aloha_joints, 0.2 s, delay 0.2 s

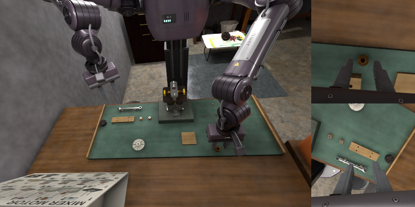R joints 129 51 -128 108 -77 20 -71, 465 -275 229, -1 0 -100, 53 -85 0, 32. L joints 95 12 -127 60 -60 22 -37, 602 139 58, 0 0 -100, 3 -100 0, 35. Torso joints 747. Base. Camera 879 -22 623, -66 -13 -74, -6 99 -13
[1.661, 0.213, -2.213, 1.041, -1.054, 0.377, -0.642, 0.32, 2.253, 0.888, -2.241, 1.884, -1.339, 0.356, -1.234, 0.29, 0.747, 0.000, 0.000, 0.000]

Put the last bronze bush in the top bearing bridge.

[1.629, 0.206, -2.218, 1.021, -1.031, 0.361, -0.642, 0.32, 2.253, 0.888, -2.241, 1.883, -1.339, 0.356, -1.234, 0.29, 0.747, 0.000, 0.000, 0.000]
